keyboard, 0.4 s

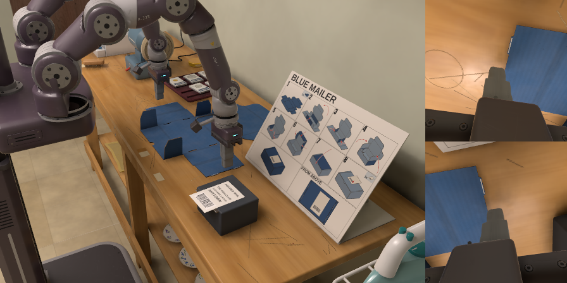R 44 684 1014, 5 100 -7, 47 -9 -88, 0. L -203 685 1473, -4 100 8, 47 9 -88, 0. Base. Camera 724, 0 52 86, 100 0 0

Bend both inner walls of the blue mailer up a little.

R> a1 f23 q1 L> a2 f23 s2
